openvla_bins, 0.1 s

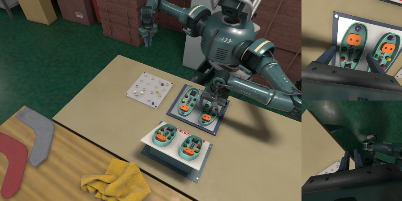R -16 -354 1298, 2 63 77, 80 -48 37, 15. L 301 42 1042, 0 65 76, -85 -40 34, 94. Base. Camera 897, -1 -63 -77

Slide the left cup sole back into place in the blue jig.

128 128 128 128 128 128 35 128 129 129 128 128 128 219 128 128 128
